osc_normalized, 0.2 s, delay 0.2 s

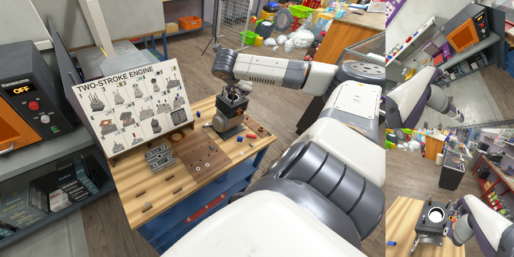R 421 -602 255, 28 -14 -95, -45 -90 0, 1, tips 18 34 106, 19 56 108, 7 45 63, -10 42 56, -22 42 51. L 394 467 516, 0 0 -100, -100 0 0, 96, tips 15 12 123, 21 -106 124, 4 -106 125, -13 -107 122, -28 -104 102. Base. Head -44 47. Camera 107 -56 686, 49 -48 -73, -70 -72 0

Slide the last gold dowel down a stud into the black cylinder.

[-0.002, -0.002, -0.032, -0.002, 0.007, 0.001, 1.00, 0.000, 0.000, 0.000, 0.000, 0.000, 0.000, 0.000, 0.000, 0.000, 0.000, 0.000, 0.000, 0.000, 0.000, 0.000, 0.000, 0.000, 0.000, 0.000, 0.000, 0.000, -1.00, 0.000, 0.000, 0.000, 0.000, 0.000, 0.000, 0.000, 0.000, 0.000, 0.000, 0.000, 0.000, 0.000, 0.000, 0.000, 0.000, 0.000, 0.000, 0.000, 0.000]
